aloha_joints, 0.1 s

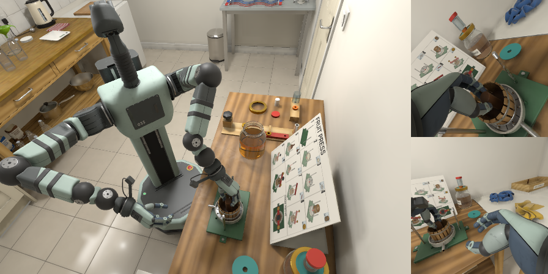R joints 116 62 51 119 8 8 -15, 520 -119 151, 5 82 -56, 100 -7 -1, 30, tips 12 18 104, 20 61 106, 5 61 105, -8 34 55. L joints 126 2 41 94 53 5 27, 582 93 94, 8 -8 -99, -88 -47 -3, 20, tips 12 -21 105, 20 -55 106, 4 -52 106, -9 -36 47. Torso joints 665. Base. Camera 920 -127 894, -61 29 -74, 53 84 -10
[2.193, 0.038, 0.716, 1.647, 0.934, 0.087, 0.479, 0.25, 0.012, -0.021, 0.105, 0.020, -0.055, 0.106, 0.004, -0.052, 0.106, -0.009, -0.036, 0.047, 2.017, 1.078, 0.887, 2.078, 0.136, 0.132, -0.267, 0.37, 0.012, 0.018, 0.104, 0.020, 0.061, 0.106, 0.005, 0.061, 0.105, -0.008, 0.034, 0.055, 0.665, 0.000, 0.000, 0.000]

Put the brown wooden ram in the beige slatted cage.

[2.266, 0.065, 0.740, 1.695, 0.952, 0.052, 0.484, 0.31, 0.012, -0.017, 0.105, 0.020, -0.059, 0.106, 0.004, -0.056, 0.106, -0.008, -0.036, 0.047, 2.018, 1.080, 0.887, 2.080, 0.136, 0.134, -0.267, 0.37, 0.012, 0.018, 0.105, 0.020, 0.061, 0.106, 0.005, 0.060, 0.105, -0.009, 0.033, 0.055, 0.665, 0.000, 0.000, 0.000]
